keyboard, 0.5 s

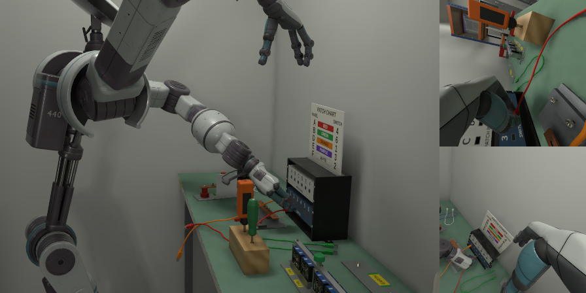R 182 14 1364, 0 100 0, 86 0 51, 119, tips 21 -14 152, 30 130 154, 6 130 155. L 239 508 1541, 71 70 11, -26 11 96, 0, tips 25 -45 153, 24 -74 156, 9 -56 78. Base. Camera 1470, 0 19 98, 100 -2 0

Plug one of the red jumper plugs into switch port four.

L> d4 i2 e3 thumb -1 0 0
